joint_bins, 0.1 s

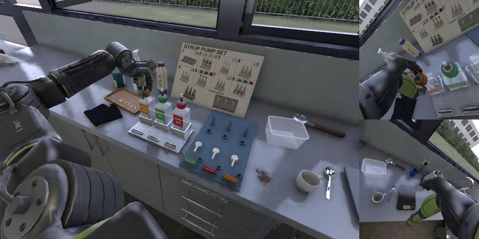R joints 99 23 -62 79 -119 99 -133, 585 -108 372, 0 0 -100, 100 0 0, 96, tips 15 -12 123, 21 106 124, 4 106 125, -13 107 122, -28 104 102. L joints 120 99 -113 89 70 -62 26, 401 645 171, 0 0 -100, -85 -53 0, 40, tips 15 -19 125, 24 -74 125, 6 -74 125, -10 -40 63, -21 -39 59. Torso joints 450. Base. Head 48 41. Camera 79 66 578, 50 56 -66, 74 -67 0

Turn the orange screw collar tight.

128 128 128 128 128 128 128 255 128 128 128 128 128 128 128 128 128 128 128 128 128 128 128 123 120 128 131 112 108 177 106 128 128 128 128 128 128 128 128 128 128 128 128 128 128 128 128 128 128 128 128 128
